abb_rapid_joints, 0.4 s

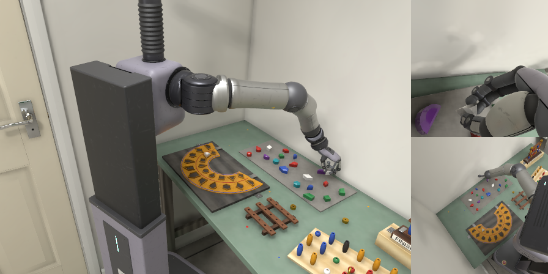R joints 88 43 40 61 71 52 -64, 546 -430 806, 0 0 -100, 24 -97 0, 9, tips 13 29 104, 20 50 105, 5 49 105, -9 34 50. Torso joints 831. Base. Camera -570 -684 1527, 69 54 -49, 62 -78 1
MoveAbsJ [88.0,42.9,40.2,60.5,70.7,52.4,-64.4], vmax, fine, tool0;
g_MoveTo 8.5;
Set_thumb [12.9,28.7,103.5];
Set_index [20.2,50.1,104.7];
Set_middle [5.5,49.4,104.6];
Set_ring [-8.6,34.0,50.3];
Set_torso [830.6];
Set_base [0.0,0.0,0.0];

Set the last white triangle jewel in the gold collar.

MoveAbsJ [97.7,46.3,38.1,88.4,68.4,71.3,-35.8], vmax, fine, tool0;
g_MoveTo 0.0;
Set_thumb [13.5,38.2,100.4];
Set_index [19.0,44.6,102.8];
Set_middle [5.2,43.7,101.9];
Set_ring [-8.6,35.4,47.7];
Set_base [-0.1,0.1,0.0];
